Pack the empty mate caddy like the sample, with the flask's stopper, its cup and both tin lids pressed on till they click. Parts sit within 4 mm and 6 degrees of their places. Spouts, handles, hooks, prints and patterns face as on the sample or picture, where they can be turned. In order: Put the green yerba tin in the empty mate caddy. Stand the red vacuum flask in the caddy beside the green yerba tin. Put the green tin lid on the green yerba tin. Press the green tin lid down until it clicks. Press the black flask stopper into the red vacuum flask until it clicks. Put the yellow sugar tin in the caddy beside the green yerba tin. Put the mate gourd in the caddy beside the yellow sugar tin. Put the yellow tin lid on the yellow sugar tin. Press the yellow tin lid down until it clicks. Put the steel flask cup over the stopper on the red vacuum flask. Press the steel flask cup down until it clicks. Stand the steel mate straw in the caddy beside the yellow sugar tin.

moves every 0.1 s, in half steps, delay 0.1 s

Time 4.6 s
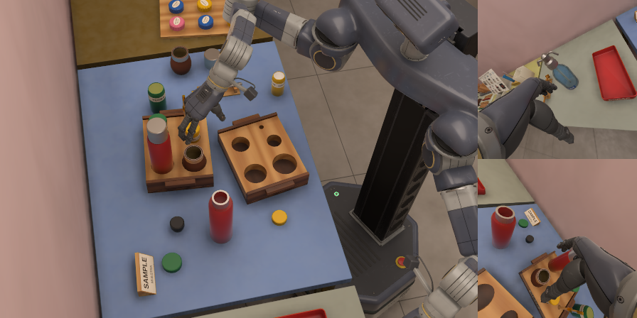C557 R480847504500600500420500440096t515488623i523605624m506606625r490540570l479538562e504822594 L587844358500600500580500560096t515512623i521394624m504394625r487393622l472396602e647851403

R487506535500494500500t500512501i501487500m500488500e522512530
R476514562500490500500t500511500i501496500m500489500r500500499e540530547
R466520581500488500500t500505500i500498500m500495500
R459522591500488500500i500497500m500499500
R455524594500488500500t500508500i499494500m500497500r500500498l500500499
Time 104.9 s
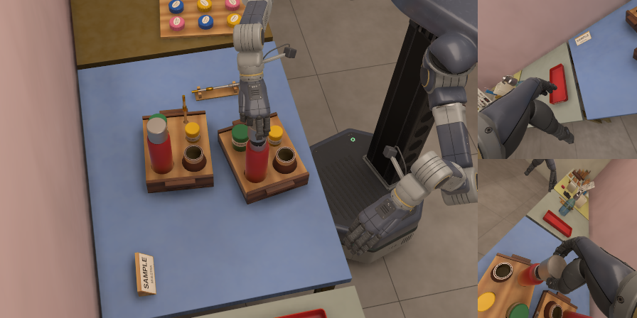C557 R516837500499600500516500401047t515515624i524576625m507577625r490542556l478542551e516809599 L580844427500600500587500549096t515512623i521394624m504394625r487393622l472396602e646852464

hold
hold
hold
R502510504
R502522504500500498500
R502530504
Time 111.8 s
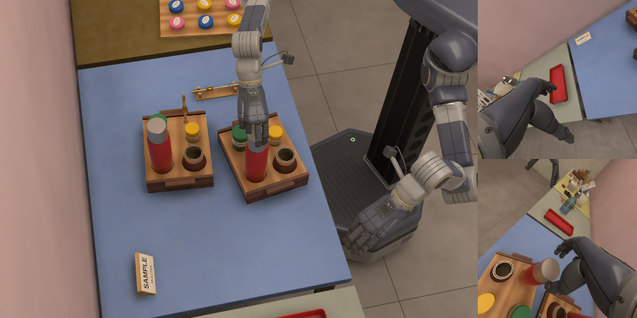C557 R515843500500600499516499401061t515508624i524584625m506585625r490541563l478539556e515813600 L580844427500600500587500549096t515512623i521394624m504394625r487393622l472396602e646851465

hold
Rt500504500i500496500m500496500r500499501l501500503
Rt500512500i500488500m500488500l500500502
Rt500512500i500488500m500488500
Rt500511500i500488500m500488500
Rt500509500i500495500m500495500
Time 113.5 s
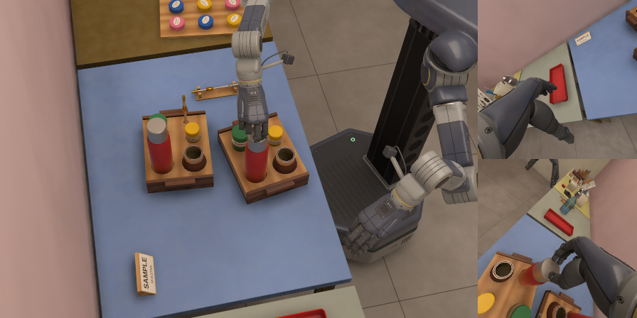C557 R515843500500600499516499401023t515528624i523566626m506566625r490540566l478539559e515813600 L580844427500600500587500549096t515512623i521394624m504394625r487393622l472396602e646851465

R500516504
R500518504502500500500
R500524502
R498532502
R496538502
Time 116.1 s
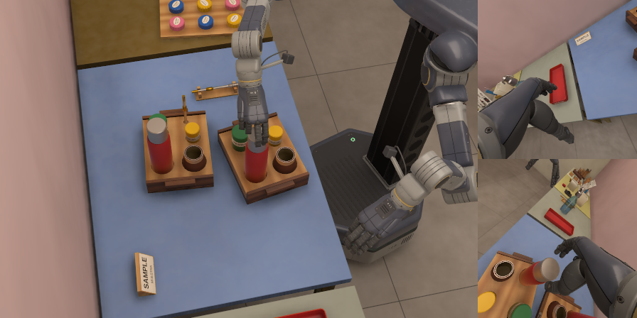C557 R515843500500600500516500401066t515506624i524587626m506587626r490540566l478539560e515813600 L580844427500600500587500549096t515512623i521394624m504394625r487393622l472396602e646851465

hold
Ri500501500
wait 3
R502512504t500506500i500496500m500495500e500504500
R502526504e498510504
R500530504t500505500i500496500m500495500e498516502
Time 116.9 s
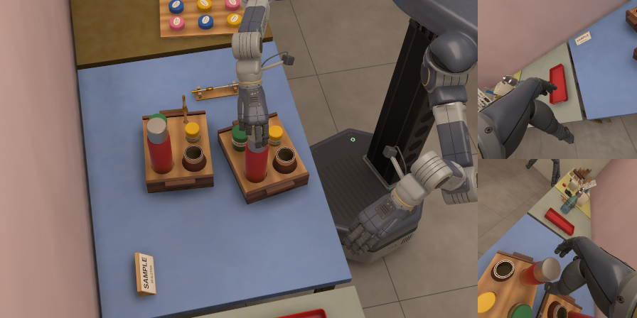C557 R515845500500600500516500401063t515508624i524586626m506585626r490540566l478539560e515814600 L581845427500600500587500549096t515512623i521394624m504394625r487393622l472396602e646851464

R500528504t500505500i500496500m500495500e498514502
R502520504i500496500m500495500
Rt500504500i500495500m500495500
Rt500504500i500495500m500495500
Rt500499500i500495500m501500500
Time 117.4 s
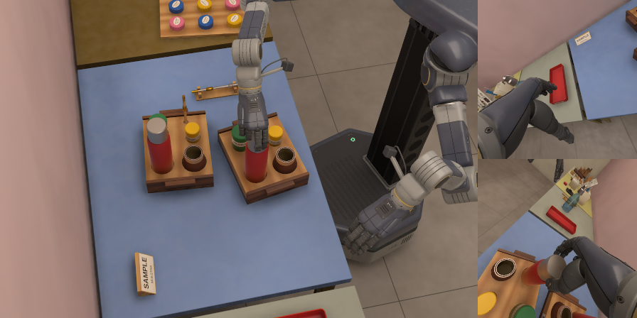C557 R516850500500600500516500401051t515513624i524580626m506579626r490540566l478539560e515816601 L580844427500600500587500549096t515512623i521394624m504394625r487393622l472396602e646851465

Ri500495500
Rt500507500i500497500m500496499r500500499l501500499
Rt501522497i499492498m499489497r500500497l501500498
Rt502533493i499486497m499484496l501500497
Rt503534491i498484496m500483495r500500497
Rt503534491i498483497m500482495r500500497l501500497
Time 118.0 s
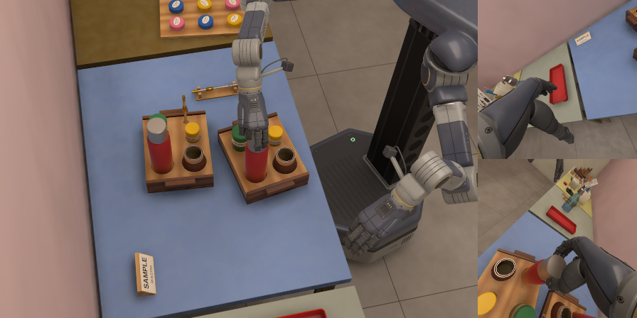C557 R516850500500600500516500401047t515515624i524577625m506577625r490540564l479539557e515816601 L580844427500600500587500549096t515512623i521394624m504394625r487393622l472396602e646851465

Rr500500497
R500494502r500500497l500500498
R500490502r500500497l500500498
R500484504
R502480504i498483496r500501498l500501498
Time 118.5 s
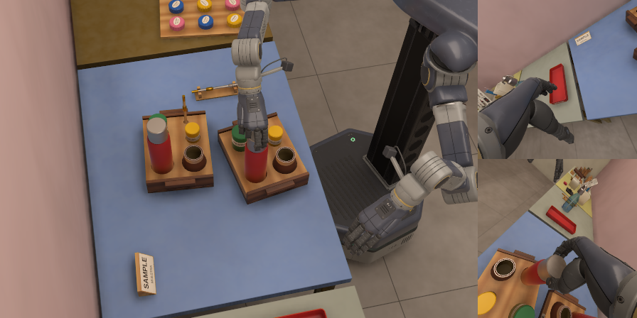C557 R515849500500600500516500401047t515515625i524577626m507577625r490540559l479539554e515816601 L580844427500600500587500549096t515512623i521394624m504394625r487393622l472396602e646851464

R502482504
R502486504
Rt502534491r499501499l500501499
hold
hold
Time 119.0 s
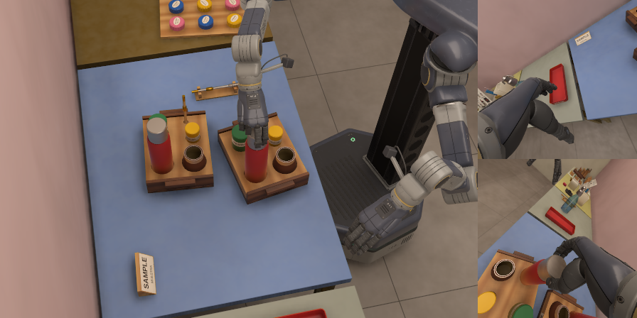C557 R515847500500600500516500401047t515515625i524576625m506577625r490541557l478541552e515815601 L580844427500600500587500549096t515512623i521394624m504394625r487393622l472396602e646851465

R502504504r500501499l500501499
R502510504
R502514504
R500512502
R500506502
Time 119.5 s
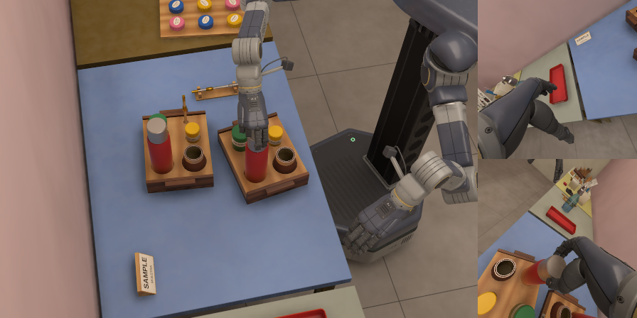C557 R516850500500600500516500401047t515515625i524576625m506577625r490542556l478542551e515816601 L580844427500600500587500549096t515512623i521394624m504394625r487393622l472396602e646851465

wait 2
R500500504
R500502504t501526494i499487498m500486496r500501500
Rt500509499i500496499m500495499
R500500504t500499500i500501500m500501500r500499500
R500498504t500498500i500502500m500502500r500499500
R500494504t500497500i499503500m500503500
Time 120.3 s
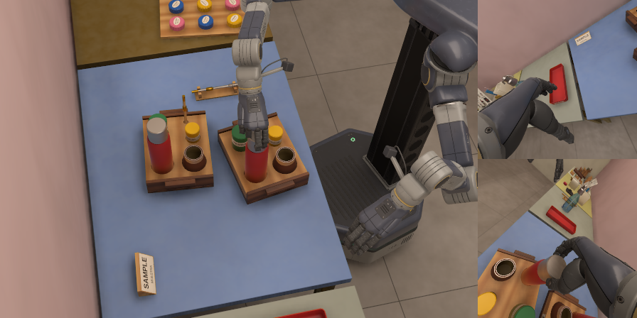C557 R516850500500600500516500401049t515514625i524577625m507578625r490542556l478542551e515817601 L580844427500600500587500549096t515512623i521394624m504394625r487393622l472396602e646851465

R500486502t500497500i499504500m500504500
R500476502t500490500i500511500m500511500r500500503l500498503
R502460504t500493500i500510500m500508500r500499504l500499503
R502450504i500505500r500499507l501498506e505470492
R502458504l500500504e504472494
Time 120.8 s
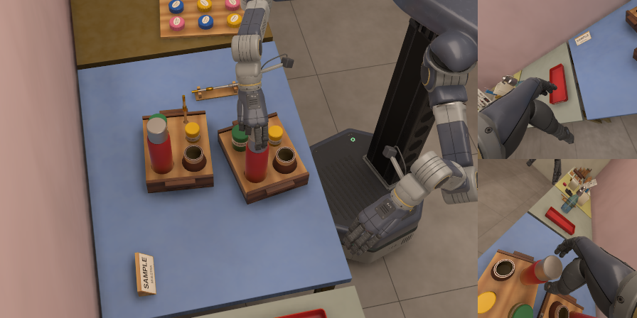C557 R515845500500600500516500401069t515505625i524588626m507588626r490541559l478541553e515815600 L580844427500600500587500549096t515512623i521394624m504394625r487393622l472396602e646851465

R502472504t500501500r500500504
R502486502l500500502
Rr500500502
hold
R500498504
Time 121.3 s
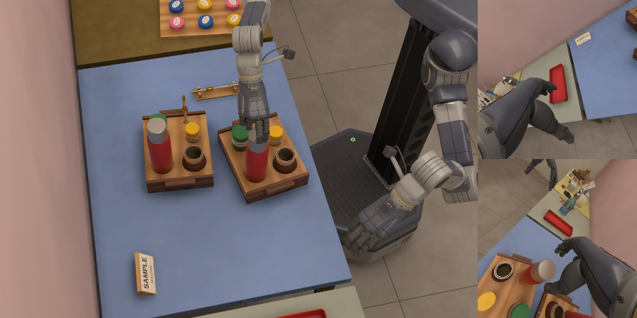C557 R515839500500600500516500401069t515505625i523589626m507589626r490541565l478540558e516810599 L580844427500600500587500549096t515512623i521394624m504394625r487393622l472396602e646851465

Rl501499501
Rt499498500i499502500m499494499
Rt500493500i497508500m498478490
Rt500487500i494511500m499463472
Rt500486498i494512498m500464460
Rt500490498i496508498m498481465
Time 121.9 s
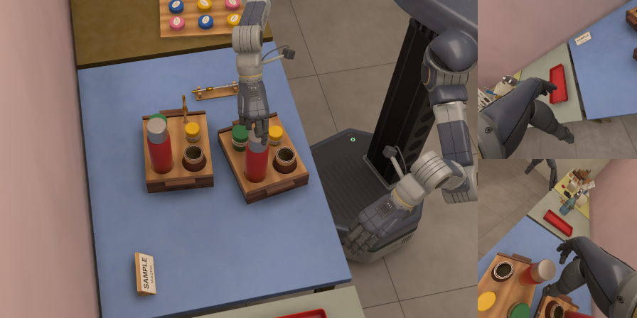C557 R515838500500600500516500401068t515495625i520598626m507557605r490540566l479539559e516810600 L580844427500600500587500549096t515512623i521394624m504394625r487393622l472396602e646851465

Rm500493481
Ri498502499m501498493
Rm501499495
hold
hold
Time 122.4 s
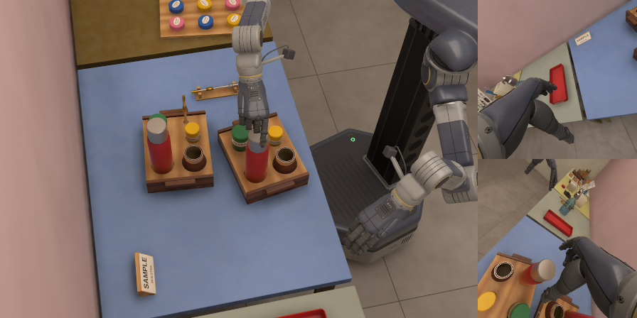C557 R515838500500600500516500401072t515487623i515605624m506544576r490540566l479539559e516810600 L580844427500600500587500549096t515512623i521394624m504394625r487393622l472396602e646851465

R495496512500500498500t500513502i500486502
R488494527500500496500t500517502i500481502
R476506554502498494500t500515501i500484501
R464520577501498492500t500510500i500488500
R456534589501498490500t500511500i500488500
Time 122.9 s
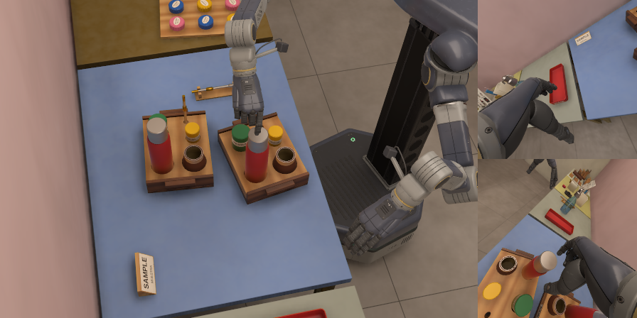C557 R512839508503600501517500401045t515505625i515586625m506544575r490540566l479539559e514812604 L581844427500600500587500549096t515512623i521394624m504394625r487393622l472396602e646851465

R455542592501498488500t500513500i500488500
R457550591503498488500t500511500i500488500e493542569
R458554589503498490500t500509500i500495500e499536568
R460556589503498490500t500509500i500495500
R460556587501498490500t500505499i500491499m500500499r500500499
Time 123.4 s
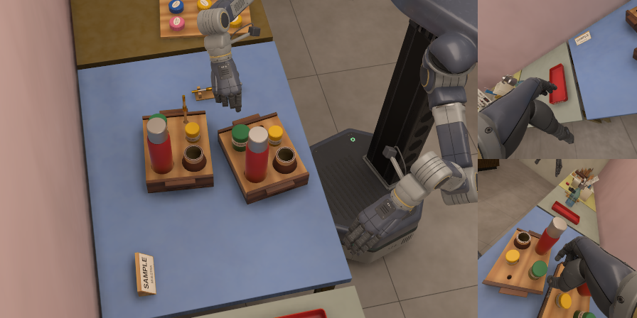C557 R500852532514599502518500402022t515521625i516571626m506544574r490540566l479539559e512824624 L580844427500600500587500549096t515512623i521394624m504394625r487393622l472396602e646852464

R462562589501498490500i499497500m501500500r500499500
R464564587503498492500t500508498i500493498m500500499r500500499e511536545
R466564585503500492500t500501500i500503500m500500501r500500501e513530543
R466564585501500492500e515532539
R468566587501498492500e514532531
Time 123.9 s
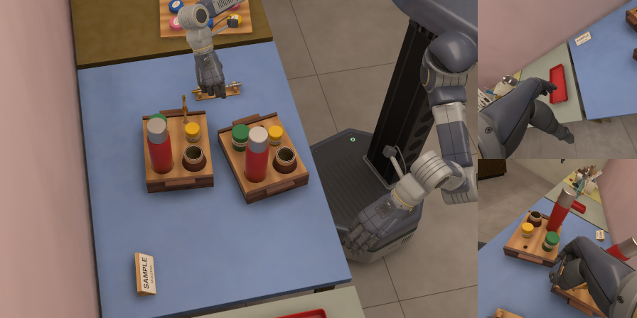C557 R490870556522597504519499402012t515528624i516565625m506543574r490540566l479539559e515835638 L580844427500600500587500549096t515512623i521394624m504394625r487393622l472396602e646851464

R470566586503498492500e514530523
R470566584503498492500e511522517
R472566582501498492500e509518513
R477558572502498494500
R484548557502498496500
